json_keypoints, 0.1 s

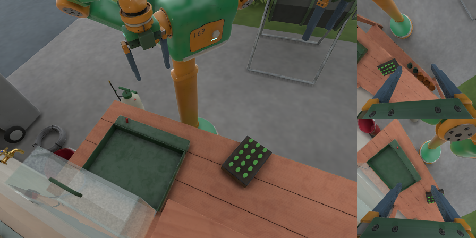R 226 -239 405, 0 0 -100, 0 100 0, 80. L 347 252 405, 0 0 -100, 0 100 0, 80. Camera 641 -323 775, -52 17 -84, 45 89 -10
{"right": {"points": [226.4, -239.1, 524.8, 226.2, -289.2, 404.9, 226.2, -189.2, 404.8]}, "left": {"points": [346.6, 252.1, 525.4, 346.5, 302.0, 405.3, 346.6, 202.0, 405.4]}}

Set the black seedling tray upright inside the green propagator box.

{"right": {"points": [226.1, -239.3, 521.8, 226.0, -289.3, 401.9, 226.0, -189.3, 401.8]}, "left": {"points": [346.4, 251.9, 522.3, 346.4, 301.8, 402.3, 346.4, 201.8, 402.3]}}
